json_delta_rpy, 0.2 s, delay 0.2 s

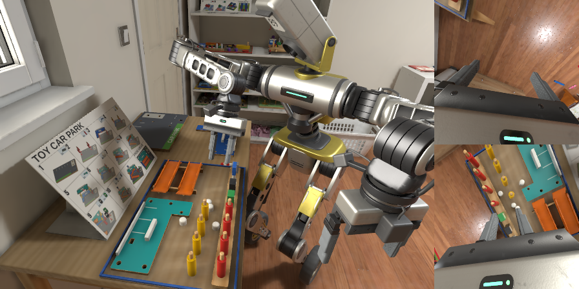R 441 -47 204, 35 12 -93, 34 -94 0, 38. L 531 347 240, 0 0 -100, -75 66 0, 110. Base. Camera 901 355 613, -64 -57 -51, -67 74 2

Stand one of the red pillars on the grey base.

{"right": {"position": {"x": 6.5, "y": 19.1, "z": -25.2}, "rotation": {"roll": 0.0, "pitch": -0.4, "yaw": -2.6}}}
